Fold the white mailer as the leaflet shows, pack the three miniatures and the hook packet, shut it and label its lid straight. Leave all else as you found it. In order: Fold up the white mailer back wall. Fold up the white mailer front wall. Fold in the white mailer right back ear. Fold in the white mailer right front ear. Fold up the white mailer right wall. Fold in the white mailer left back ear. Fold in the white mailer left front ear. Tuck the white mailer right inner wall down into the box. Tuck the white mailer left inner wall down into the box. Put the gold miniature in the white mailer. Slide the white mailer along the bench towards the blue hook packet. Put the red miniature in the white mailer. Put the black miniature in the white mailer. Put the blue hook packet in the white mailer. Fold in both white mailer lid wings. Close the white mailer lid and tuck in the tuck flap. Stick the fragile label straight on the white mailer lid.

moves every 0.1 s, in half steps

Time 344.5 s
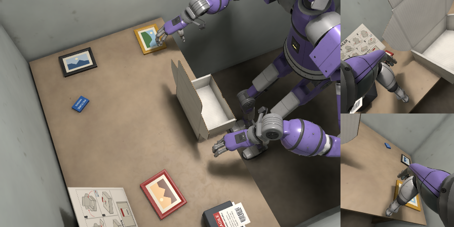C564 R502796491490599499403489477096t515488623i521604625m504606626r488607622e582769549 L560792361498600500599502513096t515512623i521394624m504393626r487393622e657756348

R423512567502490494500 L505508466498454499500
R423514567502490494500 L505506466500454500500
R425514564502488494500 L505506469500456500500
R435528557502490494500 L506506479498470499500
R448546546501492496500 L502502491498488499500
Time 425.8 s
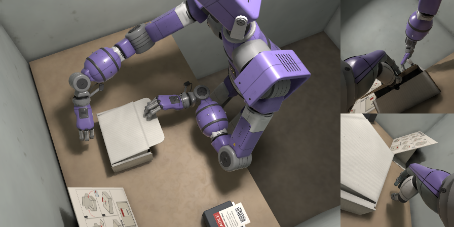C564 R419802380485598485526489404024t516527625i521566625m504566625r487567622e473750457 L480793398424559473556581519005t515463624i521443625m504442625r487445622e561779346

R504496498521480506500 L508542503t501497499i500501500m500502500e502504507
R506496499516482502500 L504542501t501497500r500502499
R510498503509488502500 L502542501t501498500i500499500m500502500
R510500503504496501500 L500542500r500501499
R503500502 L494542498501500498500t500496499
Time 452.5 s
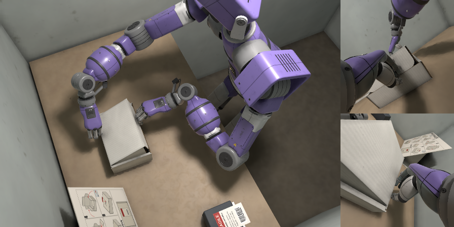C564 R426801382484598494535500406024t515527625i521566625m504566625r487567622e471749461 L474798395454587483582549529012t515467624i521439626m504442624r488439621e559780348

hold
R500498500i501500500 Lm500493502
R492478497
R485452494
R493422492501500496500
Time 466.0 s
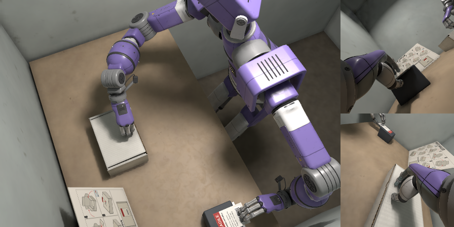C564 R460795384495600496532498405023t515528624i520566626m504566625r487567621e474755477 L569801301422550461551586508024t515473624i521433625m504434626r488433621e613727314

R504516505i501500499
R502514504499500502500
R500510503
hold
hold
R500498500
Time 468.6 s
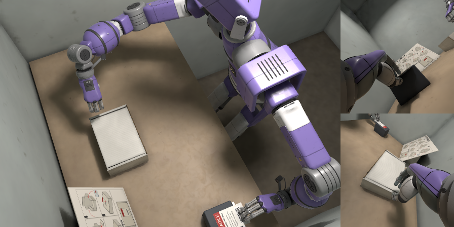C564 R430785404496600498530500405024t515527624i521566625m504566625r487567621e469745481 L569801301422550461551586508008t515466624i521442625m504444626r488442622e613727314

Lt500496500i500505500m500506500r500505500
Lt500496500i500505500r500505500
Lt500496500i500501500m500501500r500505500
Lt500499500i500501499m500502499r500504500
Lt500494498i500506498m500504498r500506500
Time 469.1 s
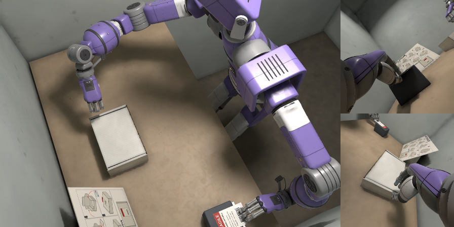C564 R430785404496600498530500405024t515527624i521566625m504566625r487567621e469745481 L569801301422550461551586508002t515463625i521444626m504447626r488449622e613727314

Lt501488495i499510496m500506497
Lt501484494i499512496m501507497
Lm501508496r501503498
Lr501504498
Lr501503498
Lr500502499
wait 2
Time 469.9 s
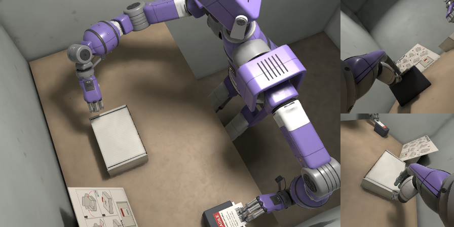C564 R430785404496600498530500405024t515527624i521566625m504566625r487567621e469745481 L569801301422549461550586507000t515460623i521446626m504448626r487453621e613727314

L506496502
L509488504
L515476506
L521466508i499512495r501502499
L517456508
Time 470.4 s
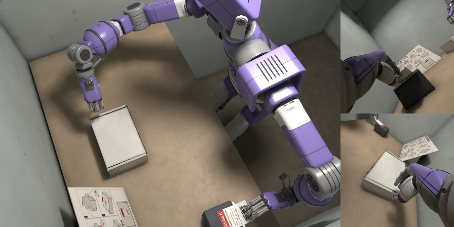C564 R430785404496600498530500405024t515527624i521566625m504566625r487567621e469745481 L572795302423550461551586508000t515459623i522448625m504450625r488454621e613723313

L511446506
R500500500501500498500 L506424502i498509496m500505498
R500500500 L496406502
L469416515e489416502
L440436527500500503500e489434504
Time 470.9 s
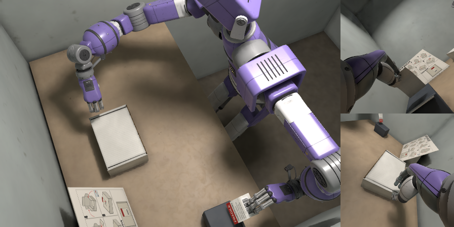C564 R430785404497600499530500405024t515527624i521566625m504566625r487567621e469745481 L569774304423550461551585508000t515459623i520448625m503450625r488455620e610703312

L417464535502500504500e495464504
L405488541505500504500e496494499
L401500543e500516497
L402502544502500504500e505528496
L399500545502500504500
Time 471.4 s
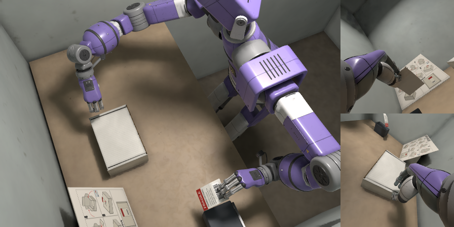C564 R430785404497600499530500405024t515527624i521566625m504566625r487567621e469745481 L543771316422549461549587511000t515459623i520448625m503450625r488455620e609701312

L398502546505502504500
L399502545
L401500543503500502500
L399500545503500502500
L399502545503500502500
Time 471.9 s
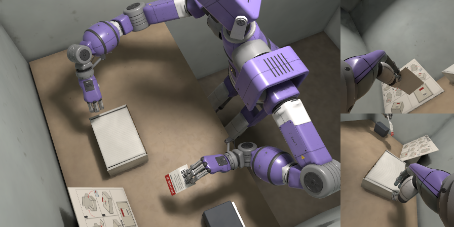C564 R430785404497600499530500405024t515527624i521566625m504566625r487567621e469745481 L519771327421548463547587513000t515459623i520448625m503450625r488455620e609719311

L401502543503500502500
L399500545505500504500
L399500545
L399502545503500502500e435600524
L399502545503500502500e423592527
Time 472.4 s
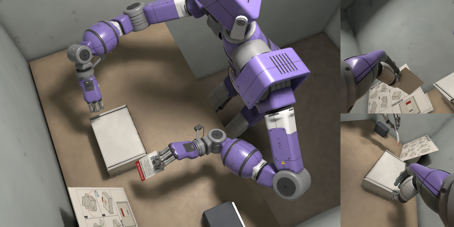C564 R430785404497600499530500405024t515527624i521566625m504566625r487567621e469745481 L489771341420547464544588517000t515459623i520448625m503450625r488455620e597748315

L401500546503500502500e419582535
L402502552503500502500e413578543
L406502560e409570549
L416506572503500500500e411562556
L425508581e415554564
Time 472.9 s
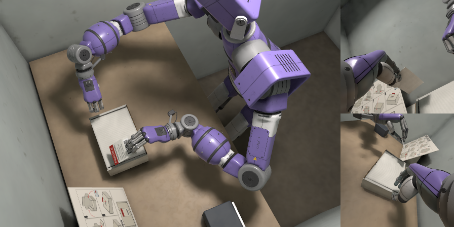C564 R430785404497600499530500405024t515527624i521566625m504566625r487567621e469745481 L465772357419547464543588519000t515459623i520448625m503450625r488455620e574767327

L432508589e418548571
L436508589e422540572
L437508588e425530574
L442506581e433520570
R500500500 L465502554
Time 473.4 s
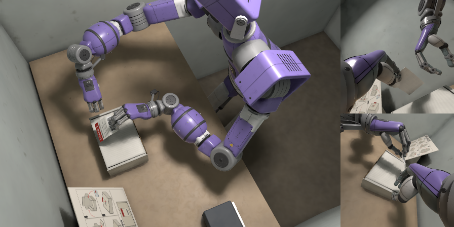C564 R430785404497600499530500405024t515527624i521566625m504566625r487567621e469745481 L448774380419547464543588519000t515459623i520448625m503450625r488455620e553777347

L490500517
L500500500
hold
hold
hold
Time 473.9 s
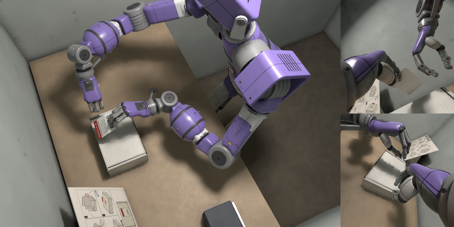C564 R430785404497600499530500405024t515527624i521566625m504566625r487567621e469745481 L448774381419547464543588519000t515459623i520448625m503450625r488455620e551778349

L506512502490500497500
L512522507479500492500
L514526508476500489500
L514524508476500489500
L509514504486500492500
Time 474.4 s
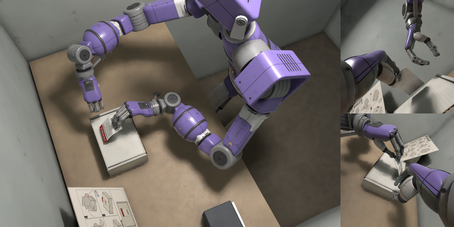C564 R430785404497600499530500405024t515527624i521566625m504566625r487567621e469745481 L451779382423546456550587502000t515459623i520448625m503450625r488455620e553778349

L502504501
hold
L500500500500500500500
R501500496 L500500500
R510504473502496497500 L498506499504496501500
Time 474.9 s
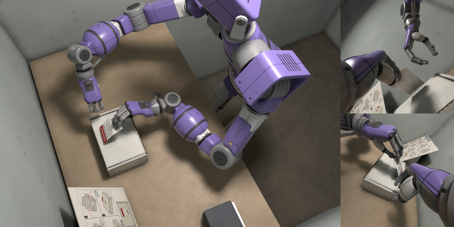C564 R430785403497600499531500405024t515527624i521566625m504566625r487567621e469745481 L451780382423546456550586503000t515459623i520448625m503450625r488455620e553778349

R519508452506494495500 L500514497507492500500
R515506464 L504518501507494498500
R505502486503498500500 L509518504504498495500
L511518508504498491500e503502502
L511520506506498489500
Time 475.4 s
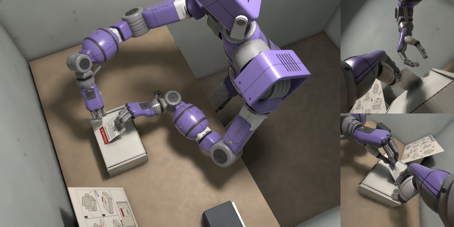C564 R433786397499600502534502406024t515527624i521566625m504566625r487567621e468744473 L453785383428552455554584510000t515459623i520448625m503450625r488455620e554780352

R499500502 L509518504506498489500
L509520504506498489500
L508520506506498489500
L506520505506498489500
L508522503504498491500
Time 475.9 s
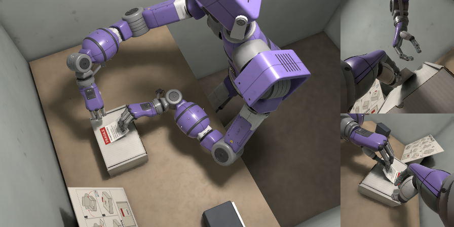C564 R432786397499600502534502406024t515527624i521566625m504566625r487567621e468744473 L455791384434561457562577515000t515459623i520448625m503450625r488455620e555781353

R502502494 L506520502502498494500
R516512465 L503512502
R529522434e503506460 L502504501501500498500
R537528420e505508449
R534528423e511510446
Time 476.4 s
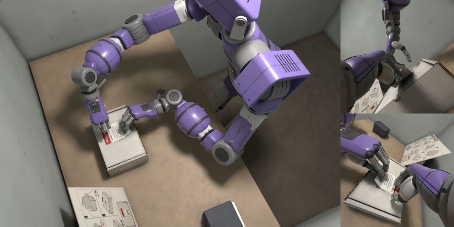C564 R439791383500600502534502406024t515527624i521566625m504566625r487567621e469746466 L456793384436564457564575516000t515459623i520448625m503450625r488455620e556782354

R525526446
R512522474 L500500500
R506520492
R501518498
R500518500
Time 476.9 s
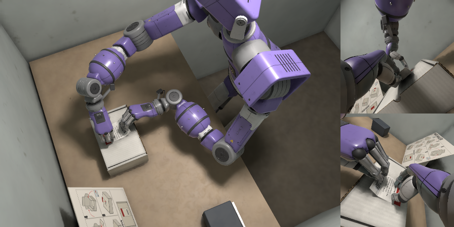C564 R441797378499600502534502406024t515527624i521566625m504566625r487567621e471748459 L456793384436563457564575516000t515459623i520448625m503450625r488455620e556782354

R500516500
R499512502m500501500
R500512503500500500500i499501501
Ri499502501
Rm500502501
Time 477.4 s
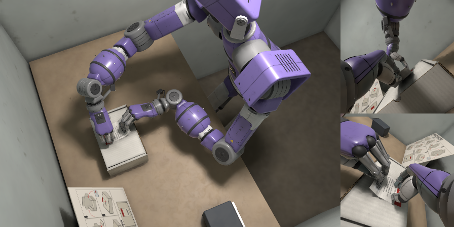C564 R441797378499600501534501406023t515527624i521565625m504565625r487567621e471749459 L456793384436563457564575516000t515459623i520448625m503450625r488455620e556782354

Ri500503501m500502501
Rt500501500m500503501
hold
Ri500504501
R499510502i500504502
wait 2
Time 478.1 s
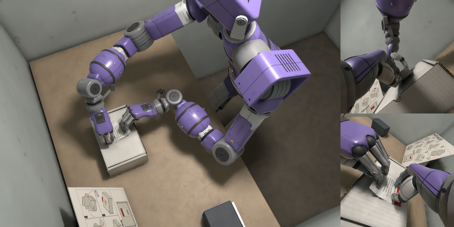C564 R441797378500600501534501406023t515528624i521565625m504567625r487567621e471749459 L456793385436563457564575516000t515459623i520448625m503450625r488455620e556782354

Ri500505501m499502501 L498498499
hold
Rt500499500i501506501
Rm500501501
Ri501506501
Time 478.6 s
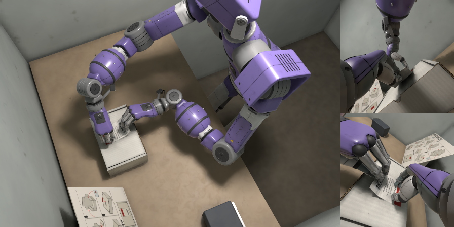C564 R441797378499600501534501406024t515527624i521565625m504567625r487567621e471749459 L456793384436563457564575516000t515459623i520448625m503450625r488455620e556782354

Lt501494498i500505498m501503499
Ri500507501 Lt500501500i500500501m500501500
Li500499500m500499500r500499500
Lt500501500i500498500m500498500r500498500
Lt500502500i500496500m500497500r500497500
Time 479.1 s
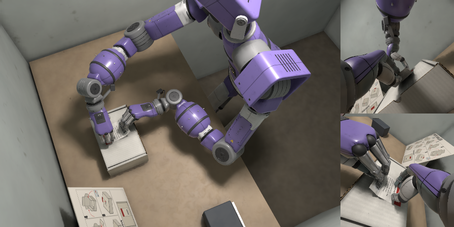C564 R441797377499600501534501406025t515527624i521567625m504567625r487567621e471749459 L456793384436563457564575516000t515461624i520447625m503449625r488454620e556782354

Lt500503500i500497500m500497500r500496500
Rm500500501 Lt500511501i500491500m500488500r500489501
Lt500515501i500490500m500487500r500485501
Lt500515500r500489500
L498502499t499511499i501496500r499491500
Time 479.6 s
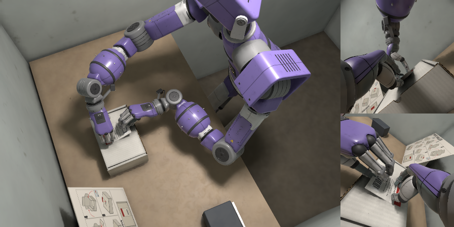C564 R441797377499600500534501406025t515527624i521567626m504567625r487567621e471749459 L456793384436563457564575516025t516475624i520436626m503435625r488439621e556782354

Ri501504501 Lt499507499m501499500
hold
Lt499502500i500499500r500498501
Rt500501500i500503500 Lt499501501
Lt499499501
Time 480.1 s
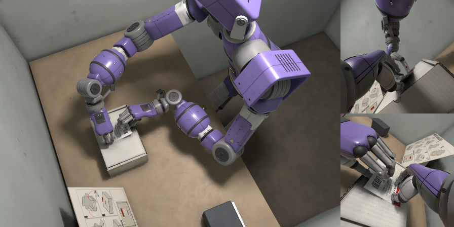C564 R441797377499600501534501406025t515527624i521568626m504566625r487567621e471749459 L456793384436563457564575516032t515480624i521434626m504434625r487433622e556782354

Ri500502500 Lt500495501
Lt500492500
Rt499501500
Ri500500501
L502500501
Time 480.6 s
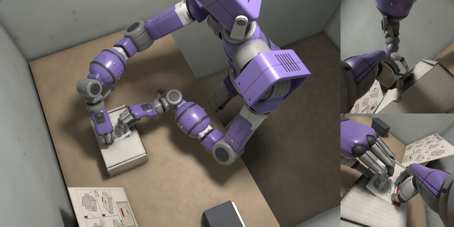C564 R441797377499600501534501406025t515527624i521569626m504566625r487567621e471749459 L456793384436563457564575516025t515473624i521434626m504434625r487433622e556782354

Ri500499500 L505502504
Ri500499500 L508502503
Rt500499500 L508502503
Rt501499500 L508502503
Ri500498500m501502501 L508502503
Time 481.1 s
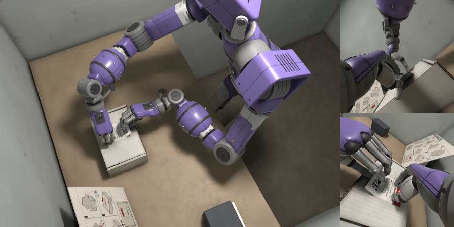C564 R441797377499600500534501406024t515527624i521568626m504566625r487567621e471749459 L458793385436563457564575516024t515473624i521434626m504434625r487433622e557782354

L511500506
L514498508e504500498
L515496506e502500497
Ri499497499m500502501 L514496505
L509498504
